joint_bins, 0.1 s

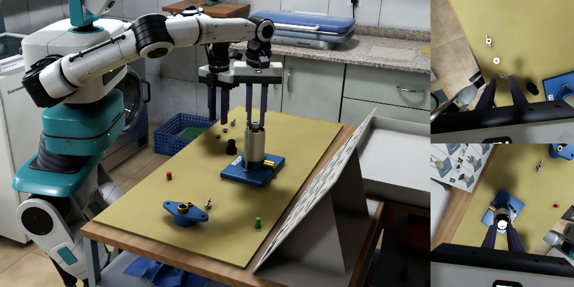R joints 118 4 -121 56 -51 84 127, 562 -55 164, 0 1 -100, -100 -9 0, 24. L joints 98 40 -94 108 -83 89 -51, 428 153 79, 0 0 -100, 87 -49 0, 36. Torso joints 319. Base. Camera 636 -1382 713, -13 90 -42, 99 14 1

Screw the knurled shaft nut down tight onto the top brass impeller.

130 127 123 129 133 125 169 1 128 128 128 128 128 128 128 72 128 128 128 128
